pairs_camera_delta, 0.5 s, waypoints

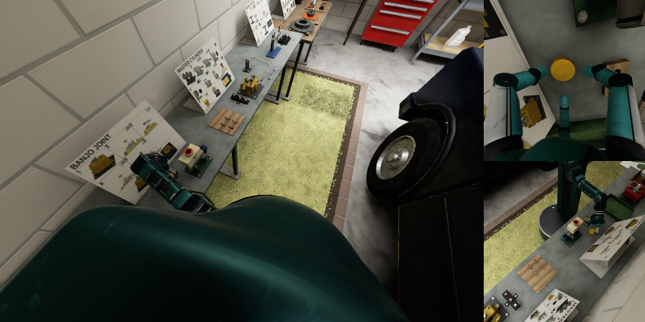R -377 72 812, 0 49 87, 36 81 -45, 62, tips 0 -39 152, 34 20 152, -34 20 152. Base. Camera 801, 0 -49 -87

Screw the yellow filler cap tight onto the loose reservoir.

position x=+0 y=+14 z=+33 rotation rx=+0.0 ry=+0.1 rz=+0.0 grip=-1 thumb thumb_x=+0 thumb_y=+1 thumb_z=+0 index index_x=+0 index_y=+0 index_z=+0 middle middle_x=+0 middle_y=+0 middle_z=+0 | base forward=+0 left=+0 turn_left=+0.0
